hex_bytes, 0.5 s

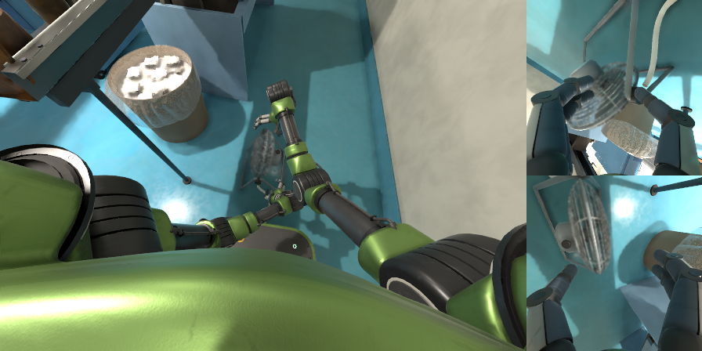R 24 676 544, -42 89 15, -90 -44 9, 107, tips 0 -63 145, 12 62 146, -12 62 146. L 54 907 342, -10 66 74, -77 42 -48, 57, tips 0 38 145, 12 -36 147, -12 -36 147. Camera 1168, 0 91 41, 100 0 0

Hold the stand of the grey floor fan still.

82974498380080080025E80080080080080080080080080090C8B89158008008008AA800800800800800800800800800
